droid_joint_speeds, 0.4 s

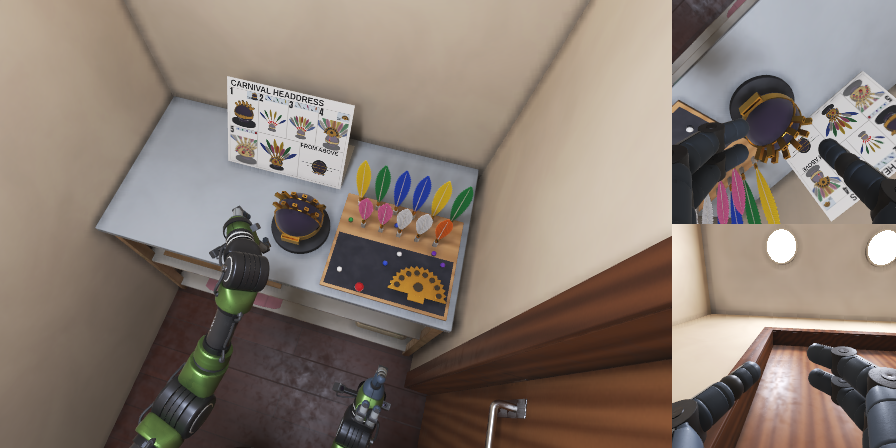R joints 19 -6 128 -1 15 1, 456 -348 1168, 7 -2 100, -95 32 7, 38, tips 0 -28 146, 12 27 147, -12 27 147. L joints -27 66 65 -46 -80 -128, 812 -32 1100, 49 2 -87, 73 55 42, 57, tips 0 37 146, 12 -37 147, -12 -37 147. Torso joints 441. Base. Camera 421 -271 2022, 42 3 -91, 9 -100 0

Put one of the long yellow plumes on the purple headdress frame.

[0.04, -0.42, 0.39, 0.07, -1.14, -0.06, 0.70, 0.000, 0.000, 0.000, 0.000, 0.000, 0.000, 0.000, 0.000, 0.000, 0.00, 0.00, -0.01, 0.00, 0.00, 0.00, 0.55, 0.000, 0.000, 0.000, 0.000, 0.000, 0.000, 0.000, 0.000, 0.000, 0.000, 0.000, 0.000, 0.000]
